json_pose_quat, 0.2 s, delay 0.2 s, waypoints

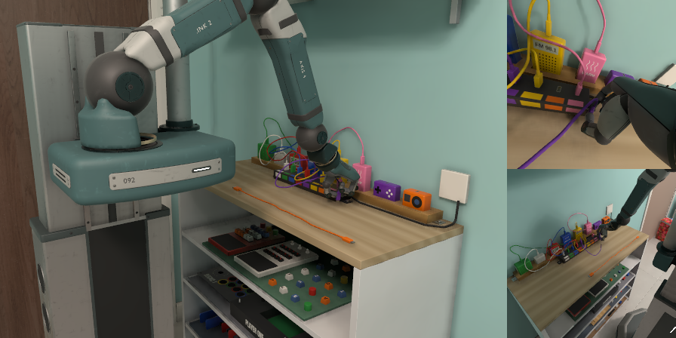R 37 596 13, -31 14 -94, 42 91 0, 2, tips 17 34 106, 19 57 108, 6 44 65. Base. Camera 817 -266 376, -78 58 -24, 59 81 1
{"arm": {"position": [0.037, 0.596, 0.013], "rotation": [0.168, -0.213, -0.962, -0.035], "gripper": 0.002, "thumb": [0.017, 0.034, 0.106], "index": [0.019, 0.057, 0.108], "middle": [0.006, 0.044, 0.065]}, "base": [0.000, 0.000, 0.000]}

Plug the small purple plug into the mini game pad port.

{"arm": {"position": [0.037, 0.596, 0.011], "rotation": [0.166, -0.213, -0.962, -0.035], "gripper": 0.000, "thumb": [0.018, 0.037, 0.105], "index": [0.019, 0.054, 0.106]}}
